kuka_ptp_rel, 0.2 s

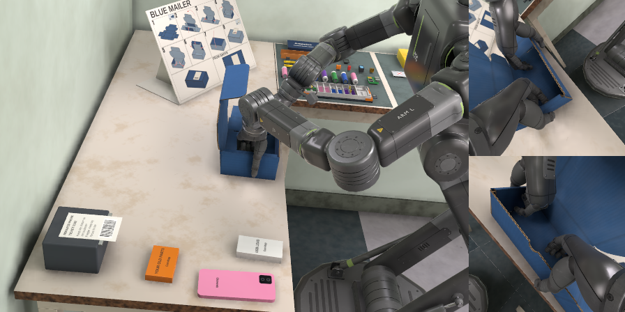R joints 45 32 -70 111 28 -76 52, 412 -59 840, -9 -3 -100, 94 34 -9, 64, tips 15 7 124, 21 85 125, 4 87 125, -12 86 122, -28 88 109. L joints 59 31 -73 87 77 -71 -40, 446 97 841, 0 27 -96, 0 96 27, 3, tips 15 -31 124, 17 -53 121, 6 -45 63, -10 -44 56, -22 -41 51. Torso joints 344. Base. Camera 495 1343 1694, 0 -84 -55, -99 -6 9

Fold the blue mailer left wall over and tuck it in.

R: GRIP(61.6)
R: SET_index({index_x -0.3, index_y 1.3, index_z 0.9})
L: PTP_REL {A1 0.24, A2 0.70, A3 1.13, A4 0.64, A5 1.64, A6 -0.44, A7 -0.71}
L: GRIP(5.1)
L: SET_thumb({thumb_x -0.2, thumb_y 2.2, thumb_z -0.2})
L: SET_index({index_x -0.1, index_y -2.2, index_z 0.4})
